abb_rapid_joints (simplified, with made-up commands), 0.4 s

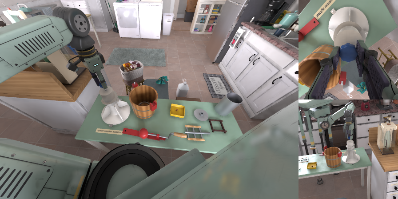R joints -62 117 76 107 60 94 -157, 658 9 885, 0 0 -100, 96 29 0, 30. Torso joints 496. Base. Camera 224 -34 1219, 56 -28 -78, -45 -90 0
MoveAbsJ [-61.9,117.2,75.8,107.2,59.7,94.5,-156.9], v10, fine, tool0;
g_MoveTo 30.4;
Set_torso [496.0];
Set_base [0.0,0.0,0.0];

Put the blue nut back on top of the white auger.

MoveAbsJ [-61.4,114.4,75.9,108.5,62.3,94.6,-158.5], v40, fine, tool0;
g_MoveTo 0.0;
Set_base [0.1,0.2,0.0];
